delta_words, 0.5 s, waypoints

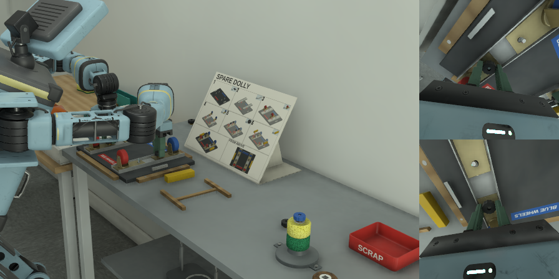R -171 764 1930, 0 100 -1, -54 0 84, 28. L -361 764 2050, 0 100 0, 95 0 -32, 28. Base. Camera 809, 0 35 94, 100 0 0

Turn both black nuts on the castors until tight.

R right 1 tipnear 1 cw 64 tipright 1 close 27 L down 1 tipnear 1 cw 64 close 28 B500500500
